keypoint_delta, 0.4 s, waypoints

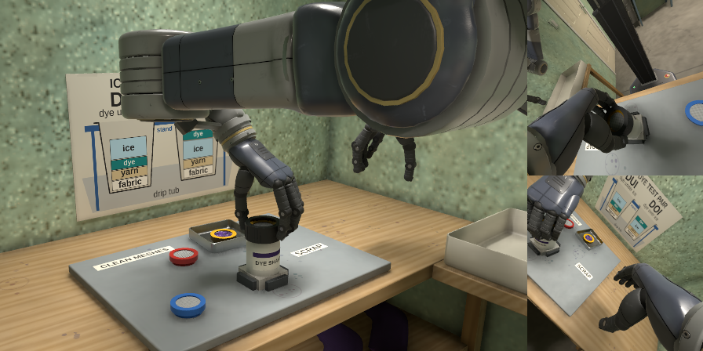R 223 221 893, -1 100 0, -82 0 58, 80, tips 15 -1 124, 21 94 125, 4 94 125, -13 95 122, -27 95 107. L 6 287 763, 0 100 0, -87 0 50, 54, tips 15 -13 125, 21 -82 126, 4 -81 126, -12 -74 122, -28 -76 109. Base. Camera 398, 1 26 97, 100 -2 0

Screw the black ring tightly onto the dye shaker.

R500500500t500500500i500500500m500500500r500500500l500500500 L500500500479500481522500519t500508500i500492500m500492500r500485500l500486500 B500500500
